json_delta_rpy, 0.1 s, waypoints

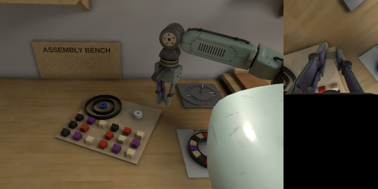R 692 132 72, 0 1 -100, -66 -75 0, 21. Base. Camera 44 261 543, 82 -5 -57, -4 -100 3

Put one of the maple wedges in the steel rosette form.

{"arm": {"position": {"x": 32.4, "y": -67.9, "z": 0.9}, "rotation": {"roll": -0.3, "pitch": -0.3, "yaw": -29.7}, "grip": 0.13}, "base": {"forward": -0.1, "left": 0.3, "turn_left": 0.0}}
